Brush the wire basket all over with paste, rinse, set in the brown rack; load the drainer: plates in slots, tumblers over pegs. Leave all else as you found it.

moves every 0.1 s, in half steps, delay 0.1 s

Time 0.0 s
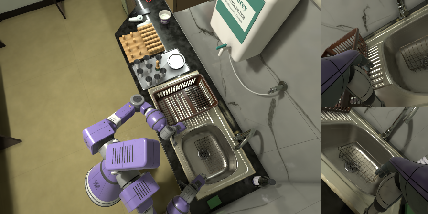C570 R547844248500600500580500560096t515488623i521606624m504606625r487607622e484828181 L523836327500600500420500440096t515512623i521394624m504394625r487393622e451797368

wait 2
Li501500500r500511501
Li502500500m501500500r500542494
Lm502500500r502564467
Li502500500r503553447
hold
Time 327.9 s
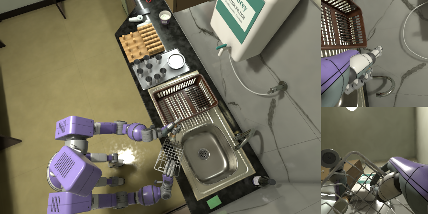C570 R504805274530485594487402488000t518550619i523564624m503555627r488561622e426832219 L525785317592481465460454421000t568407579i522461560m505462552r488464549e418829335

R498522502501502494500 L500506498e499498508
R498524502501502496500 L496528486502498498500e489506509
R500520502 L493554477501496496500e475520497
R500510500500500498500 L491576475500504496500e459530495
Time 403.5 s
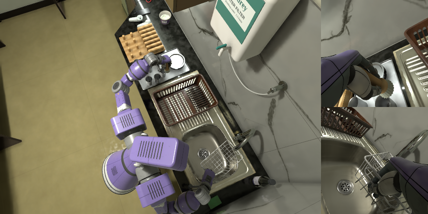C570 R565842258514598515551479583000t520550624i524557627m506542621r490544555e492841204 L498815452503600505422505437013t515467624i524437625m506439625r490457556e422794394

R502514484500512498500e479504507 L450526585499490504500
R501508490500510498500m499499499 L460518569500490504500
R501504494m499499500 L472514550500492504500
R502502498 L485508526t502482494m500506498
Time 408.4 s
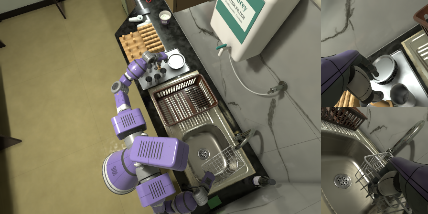C570 R566845255516598514558480579000t520550624i524557627m504542621r490544555e488842205 L497817455502598519419513443034t515478624i524429625m506429625r490460566e420798392

Rm500493495 L573464422521514489500
L575464422521516489500
Rm500497498 L577462424523518489500
Rm500498499 L578464428525518489500
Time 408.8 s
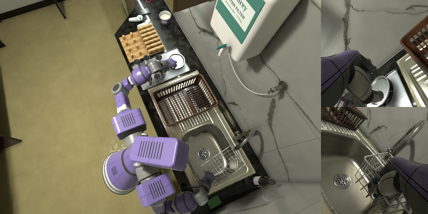C570 R566845255516598513558480579000t520550624i524557627m505542621r490544555e488842205 L514808439512593534414527456034t515478624i524429625m506429625r490460566e421799392

Rm500497498 L580468428525520487500
Rm500496497 L580470430525522487500
Rm500498499 L580474432525524487500
Rm500496497 L582478433523526489500
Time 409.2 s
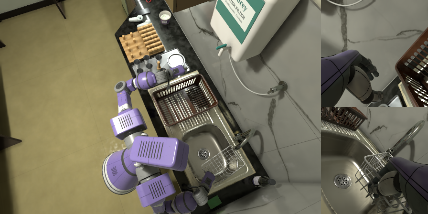C570 R566845255516598513558480579000t520550624i524557627m505542621r490544555e488842205 L532801424527583548412542477034t515478624i524429625m506429625r490460566e428799394

L582484433523528489500
Rm500497498 L584486433525530489500
Rm500494496 L582494433523532491500
Rm500495496 L581500434521534493500
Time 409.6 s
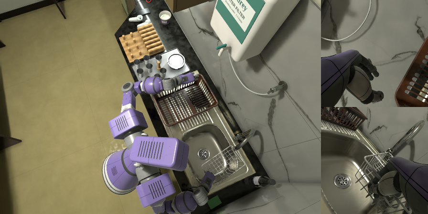C570 R566845255516598513558480579000t521550624i524557627m506542621r490544555e488842205 L550798410543572554413550503034t515478624i524429625m506429625r490460566e440804394

Rm499500500 L578506432520534496500
Rm500498499 L578510430518534496500
Rm500496497 L576516428516536498500
L571522425516536500500
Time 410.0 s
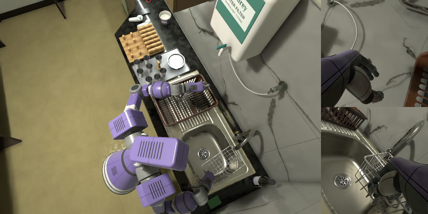C570 R566845255516598513558480579000t520550624i524557627m506542621r490544555e488842205 L567800395558563551419549532034t515478624i524429625m506429625r490460566e452808392

Rm500498498 L571526421514536502500
Rm500494496 L567528421512536503500
L565530420513536504500
Rm500498499 L561534420511534507500
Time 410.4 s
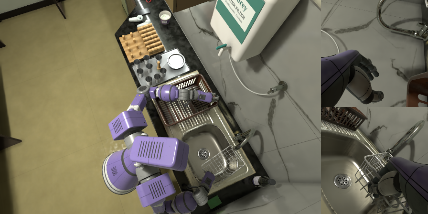C570 R566845255516598513558480579000t520550624i524557627m505542621r490544555e488842205 L583805377569560540430542557034t515478624i524429625m506429625r490460566e464808389

Rm500497498 L560536416511534507500
L556536415509532507500
Rm499500500 L554538413509532509500
Rm499501500 L552538413509530511500
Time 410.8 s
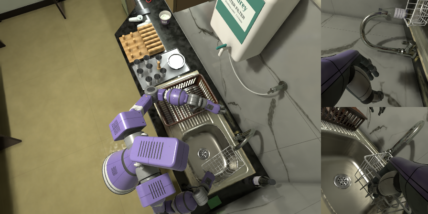C570 R566845255516598514558479579000t521550624i524557627m506542621r490544555e488842205 L595814357574561527444533576034t515478624i524429625m506429625r490460566e478805385

Rm499499499 L550538413509528509500
Rm500495497 L549538409509530509500
Ri494472487m500494496 L549540407507530511500
Rm500493495 L548538412507528511500
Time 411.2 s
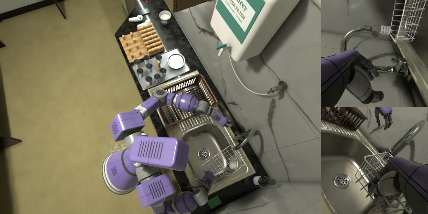C570 R566845255516598513558480579000t520550624i524557627m504542621r490544555e488842205 L606822338574565516460524588034t515478624i524429625m506429625r490460566e493801377

Rm500491493 L547540408509528511500
Rm500494496 L544538412509526509500
Rm500496498 L535530425505522507500
Rm500498498 L523522445505516505500
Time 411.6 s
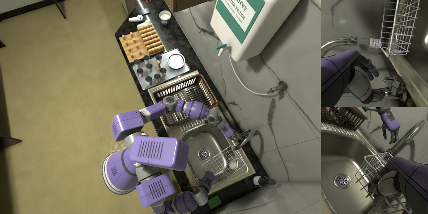C570 R566845255516598513558480579000t520550624i524557627m505542621r490544555e488842205 L615830319571570505476517596034t515478624i524429625m506429625r490460566e507800361

Rm500497498 L511512472
Rm500496497
Rm500499500 L500500500
Rm500499499
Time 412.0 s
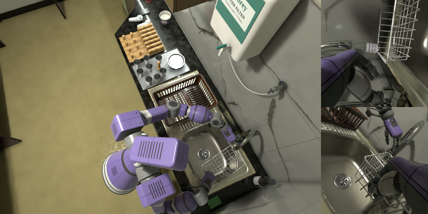C570 R566845255516598514558480579000t520550624i524557627m505542621r490544555e488842205 L617832315571571504479515597034t515478624i524429625m506429625r490460566e509800357

Rm500496497 L502500500t500501500i500498500m500498500
R500500498501500496500m499498498 L510510501496496502500t500503500i500497500m500497500
R501502496501498494500 L520520502493492505500
R501504494499496492500m500493495 L529530503489488507500t500502500
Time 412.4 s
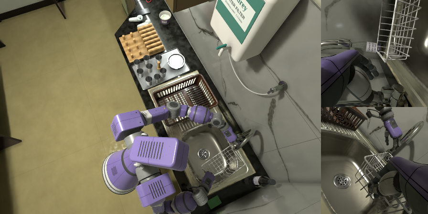C570 R566845255518597514557478579000t520550624i524557627m505542621r490544555e487842205 L619834315569572504476518595039t515480624i524426625m506426625r490460566e511800354

R503506494499494490500 L534532500489486509500
R503506494501494488500 L531524490491488507500
R503506494501494488500m500496497 L522504479
R501506494501494490500m500497498 L513496476498498500500
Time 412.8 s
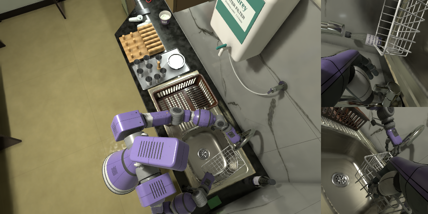C570 R567847253524596514552475582000t520549624i524557627m505542621r490544555e484841203 L625839313565576504468522592041t515482625i524426625m506426625r490460566e516798343

R501504496501494492500m500496498 L509496477e512484480
Rm500494496 L511500476t499496500e511482476
Rm500492494 L511504476e512484470
Rm500493495 L509506477t499494499e512488464
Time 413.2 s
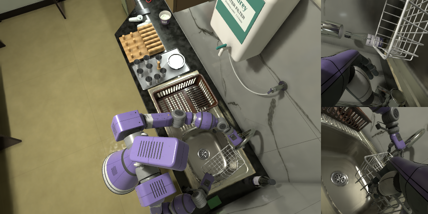C570 R567847253526595514549474583000t520549624i524557627m505542621r490544555e483841203 L627839309565576504467523592044t515485625i524426625m506426625r490460566e518795338

Rm500496497 L507510479t500493499e509488461
Rm500497498 L506508483t500493499e508490467
L503506490t501493499e506492481
Rm500494496 L500498498t502494500
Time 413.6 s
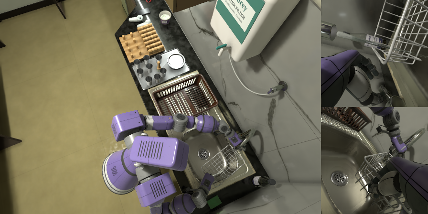C570 R567848252526595514549474583000t520549624i524557627m504542621r490544555e483841203 L628840306565576504468523592040t513481624i524426625m506426625r490460566e520792332

Rm500491493 L495490509
L486478530500502500500t502497500
Rm500495497 L474462548502504502500t501502500
Rm500498498 L461448559504504501500t500504500
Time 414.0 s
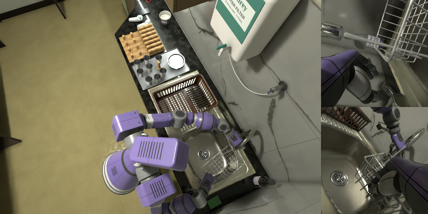C570 R567847252526595514549474583000t520549624i524557627m505541621r490544555e483841203 L625835311565576504469522593036t515477624i524426625m506426625r490460566e517794345

L449444559504504501500
L437440560506506503500e455468608
Rm500499500 L430438557511508505500e452458599
Rm499500500 L428440551511506505500e448458587
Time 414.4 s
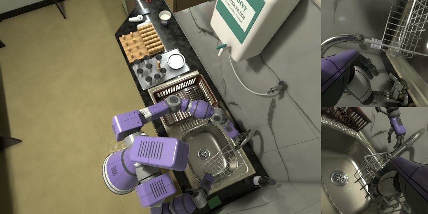C570 R567847253526595514549474583000t521549624i524557627m506543621r490544556e483841203 L613823324564577506472516595039t515480624i524426625m506426625r490460566e508788367

L425440547510504503500e445460579
Rm499498499 L425438545510504503500e444458569
Rm500495497 L423438546512504503500
Rm500494496 L436446538510504503500
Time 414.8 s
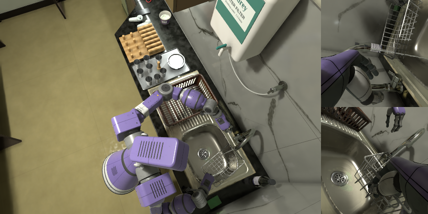C570 R567847253526595514549474583000t520549624i524557627m505542621r490544555e483841203 L596810334563577511474507596039t515480624i524426625m506426625r490460566e495779383

Rm500493495 L456456532508504503500
Rm500492494 L474472519
Rm500494496 L491488507502502502500
Rm500496497
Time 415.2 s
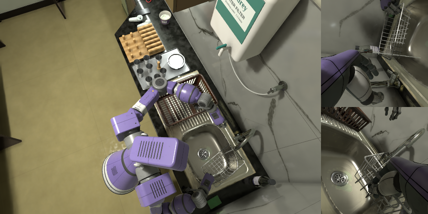C570 R567847253526595514549474583000t520549624i524557627m505542621r490544555e483841203 L590804339562577513476503597039t515480624i524426625m506426625r490460566e490776387

Rm500497498
Rm500496497
R502494500500500498500m500494495
R506482499498498498500m500491493
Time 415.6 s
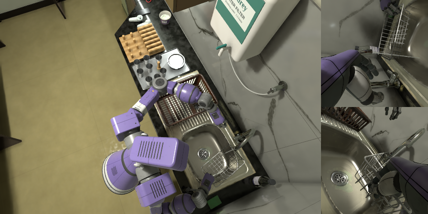C570 R567847252527595514549474583000t520549624i524557627m505542621r490544555e484841203 L590804339562577513476503597039t515480624i524426625m506426625r490460566e491775387

R512464499496496497500m500494495
R518446498493492495500m500496498
R522440501493492495500m500498498e569484489
R528450511m500497498
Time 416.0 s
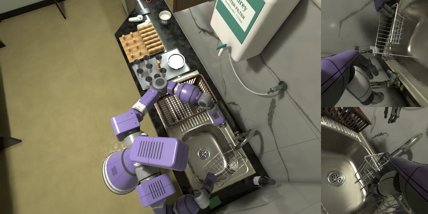C570 R571837252528595510545478587000t520549624i524557627m505542621r490544555e495838200 L590804339562577513476503597039t515480624i524426625m506426625r490460566e491775387

R529466521502502500500m500496497
R530480529506504501500m500498499
R530492533510506503500m500496498
R532496534512508503500m500495497
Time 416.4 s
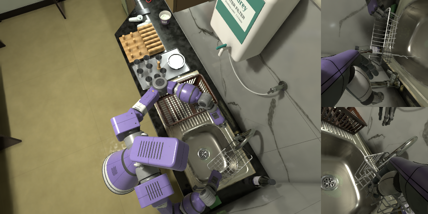C570 R577833258526596513547476585000t520549624i524557627m506542621r490544555e505837203 L590804339562577513476502597039t515480624i524426625m506426625r490460566e491775387

R532496532512508503500m500497498
R528494531510508501500m500494495
R521496524508506501500m500496497
R510498515506504499500m499501500
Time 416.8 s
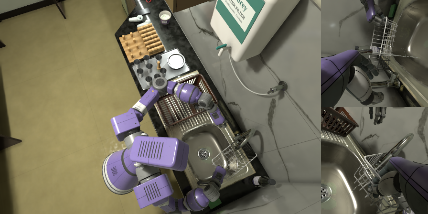C570 R583832264525595518552472580000t521549624i524557627m505542621r490544555e510838208 L590804339562577513476502597039t515480624i524426625m506426625r490460566e491775387

R501500508504504500500m500498498
R497498504m500494496
R494498503502502498500m500495497
R494500503502502498500m499499499
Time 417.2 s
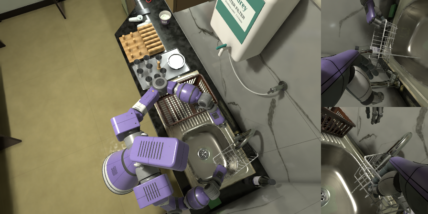C570 R583832266525595518554471579000t520549624i524557627m505542621r490544555e509839210 L590804339562577513476503597039t515480624i524426625m506426625r490460566e491775387

R494500503m500496497
R495500505500504500500m500492494
R495500505m500492495
R494498503m500494496
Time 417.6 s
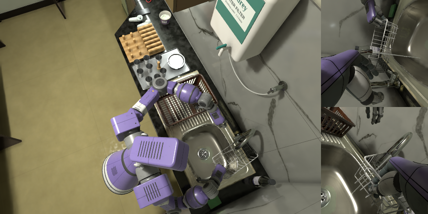C570 R582832266525595518556471578000t520549624i524557627m505541621r490544555e508839210 L590804339562577513476503597039t515480624i524426625m506426625r490460566e491775387

R494498503502502498500m500496498e493506511
R494500503502504498500m500497498e491506511
R495500505m500496497e493504507
R495500505500502500500m500494495
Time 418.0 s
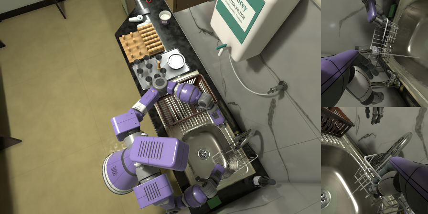C570 R581832267525595518557471576000t520549624i524557627m504542621r490544555e507840212 L590804339562577513476503597039t515480624i524426625m506426625r490460566e491775387

R495500505500504500500m500491493
R495500505m500493495
R490500503502500498500m500496497
R484500498502494498500m500497498
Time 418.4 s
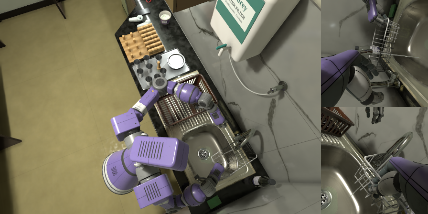C570 R580833268525595517559471576000t520549624i524557627m505541621r490544555e506841212 L590804339562577513476503597039t515480624i524426625m506426625r490460566e491775387

R477500495502488498500
R471500490500484500500m500494496
R464502484500480500500m500491493
R463502480502476498500
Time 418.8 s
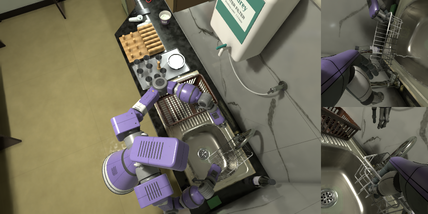C570 R573833266523595519550471582000t520549624i524557627m505541621r490544555e503840207 L590804339562577513476503597039t515480624i524426625m506426625r490460566e491775387

R470500482502480498500m500496497
R482500488500490500500m500498498
hold
hold
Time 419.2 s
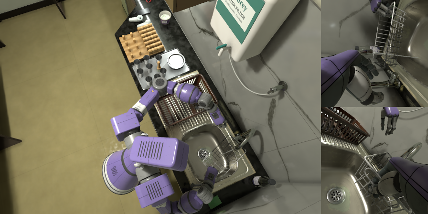C570 R569834263521595521542471586000t521549624i524557627m506542621r490544555e500839203 L590804339562577513476503597039t515480624i524426625m506426625r490460566e491775387

Rm500499500
R498498498502498498500m499500500
R489498489502490498500e491498495
R479500480502486500500m499498499
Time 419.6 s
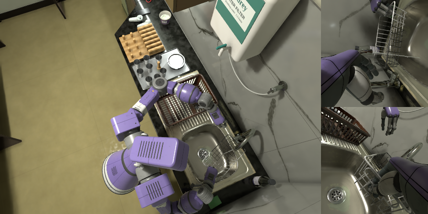C570 R568833263520595522539471587000t520549624i524557627m505543621r490544555e500839203 L590804339562577513476503597039t515480624i524426625m506426625r490460566e491775387

R484500482502488500500m500495497
R493498489500492500500m500494496
R501496496500496500500m500493495
R504496498502498500500m500492494
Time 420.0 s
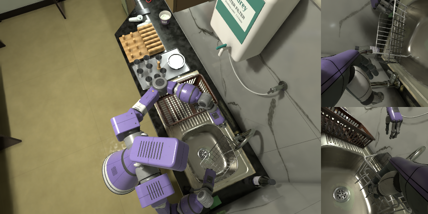C570 R566833260518596523534472590000t520549624i524557627m505542621r490544555e499838200 L590804339562577513476503597039t515480624i524426625m506426625r490460566e491775387

R503496496502498500500m500494496
R503496496502496500500m500496497
R503496496m500497498
R504496498502498500500m500496497
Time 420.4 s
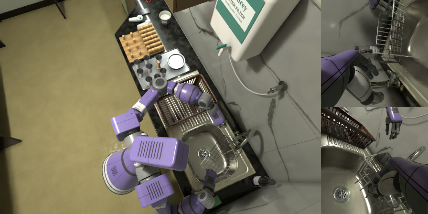C570 R567833259517595524532471590000t520549624i524557627m505542621r490544555e500837200 L590804339562577513476503597039t515480624i524426625m506426625r490460566e491775387

R504496498502496500500m500493495
R504496498m500491493
R503496496m500493495
R501494496502498500500m500496497
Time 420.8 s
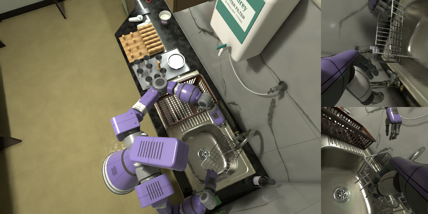C570 R567832258516595525531471591000t520549624i524557627m505541621r490544555e501836199 L590804339562577513476503597039t515480624i524426625m506426625r490460566e491775387

R504494498502496500500m500497498
hold
R504498503m500494496
R503496512m500491493
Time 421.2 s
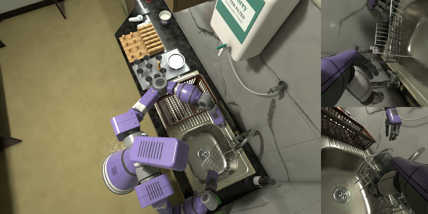C570 R568832258515595525529471591000t520549624i524557627m504542621r490544555e503836199 L590804339562577513476503597039t515480624i524426625m506426625r490460566e491775387

R506494530502504498500t500530483
R507496543502508498500m500496497
R510496551502510500500m500498498
R511494553502512498500e521510538
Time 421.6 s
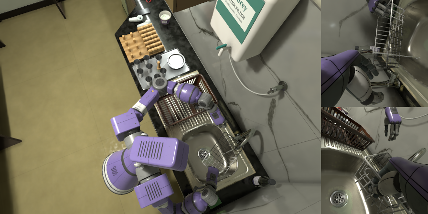C570 R570831266516595525533471590000t520549624i524557627m505542621r490544555e506837203 L590804339562577513476502597039t515480624i524426625m506426625r490460566e491775387

R513494553502512498500e521510542
R514496547502510498500m500499500e519508538
R512496535502508498500m499500500e514504529
R509498523e506502519
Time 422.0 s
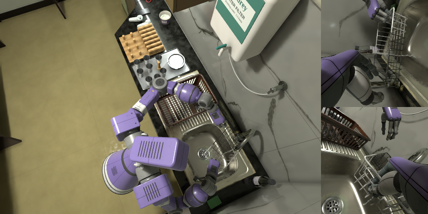C570 R573830276519595523540471587000t521549624i524557627m506543622r490544555e511839211 L590804339562577513476502597039t515480624i524426625m506426625r490460566e491775387

R505498509502502498500m499498499
R502500500m500495497
R499500494501500496500m500494496
R501500494m500493495
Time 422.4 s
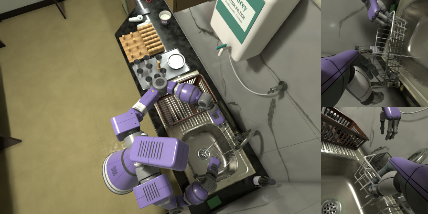C570 R574830277520595523541470586000t520549624i524557627m504542621r490544555e511839211 L590804339562577513476503597039t515480624i524426625m506426625r490460566e491775387

Rm500492494
R500500498m500494496
Rm500496497
Rm500497498
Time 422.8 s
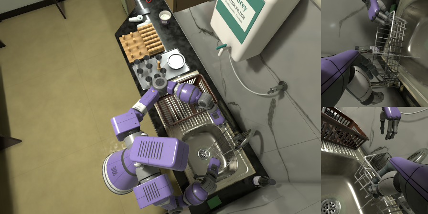C570 R574831277520595523540470587000t520549624i524557627m505542621r490544555e510839211 L590804339562577513476503597039t515480624i524426625m506426625r490460566e491775387

Rm500496497
Rm500494495
Rm500491493
R503500496502496498500m500493495
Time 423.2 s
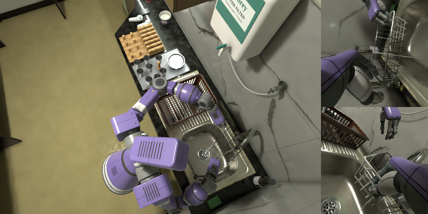C570 R574831277520595523540470587000t520549624i524557627m505541621r490544555e510839211 L590804339562577513476503597039t515480624i524426625m506426625r490460566e491775387

R507502491501488496500m500496498
R512506486501480496500m500497498
R516508486501472496500
R519510488502466498500m500494495
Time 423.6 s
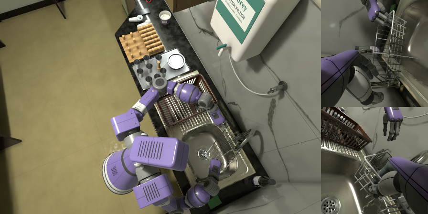C570 R576832274519595526527469591000t520549624i524557627m504542621r490544555e513836208 L590804339562577513476503597039t515480624i524426625m506426625r490460566e491775387

R515508492502466498500m500491493
R511508495500468500500
R509508495500468500500m500496497
R512508497502468498500m500498499
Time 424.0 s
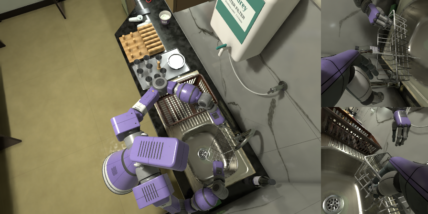C570 R579834273512595530504470595000t520549624i524557627m505541621r490544555e520832206 L590804339562577513476503597039t515480624i524426625m506426625r490460566e491775387

R514510500502470498500
R524512511500474498500m500497498
R535514526498478496500m500499499
R543514539497482494500m499500500
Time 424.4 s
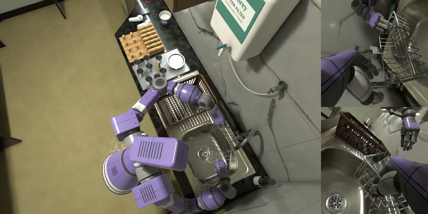C570 R584837275507595531484471594000t521549624i524557627m506542621r490544556e528828210 L590804339562577513476502597039t515480624i524426625m506426625r490460566e491775387

R544514545497484494500
R542512545499486492500m499499499
R537510540499486492500m500495497
R529502525501484494500m500494496
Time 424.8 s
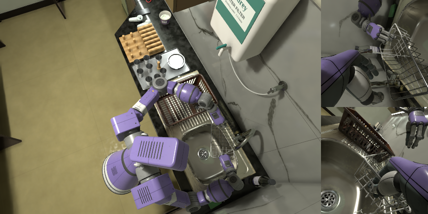C570 R593840285508595529472474592000t520549624i524557627m505542621r490544555e538823219 L590804339562577513476502597039t515480624i524426625m506426625r490460566e491775387

R523492503501482496500m500493495
R517486488502482498500m500491493
R516484484502482500500m500493495
R516484482502482500500m500496497
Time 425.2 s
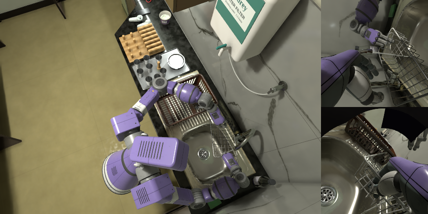C570 R597838284505595530459474587000t520549624i524557627m505541621r490544555e544817223 L590804339562577513476502597039t515480624i524426625m506426625r490460566e491775387

R518484482502482500500m500497498
R516484486502484500500
R511488491502488500500m500494495
R505494495m500490493
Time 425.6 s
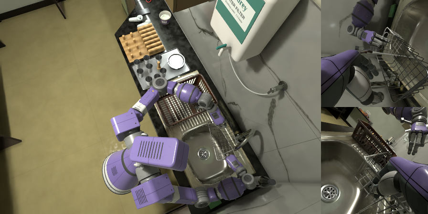C570 R600835281501595531449474582000t520549624i524557627m504542621r490544555e549811225 L590804339562577513476503597039t515480624i524426625m506426625r490460566e491775387

R502496498m500491493
Rm500495497
Rm500498498
hold
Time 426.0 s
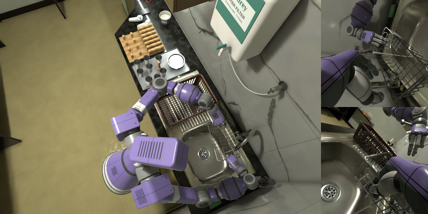C570 R600835280501595531448474582000t520549624i524557627m505542621r490544555e549811225 L590804339562577513476503597039t515480624i524426625m506426625r490460566e491775387

Rm500497498
Rm500498499
Rm499499500
Rm499500500
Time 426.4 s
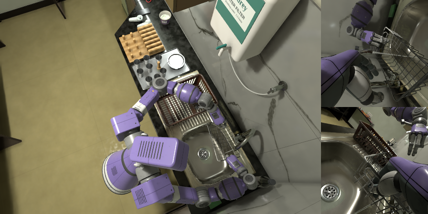C570 R600835280501595531448474582000t521549624i524557627m506543622r490544556e549811225 L590804339562577513476503597039t515480624i524426625m506426625r490460566e491775387

Rm499499499
R504500500502498500500m499495496
R508500501504498498500
R517498504505500495500m499496497
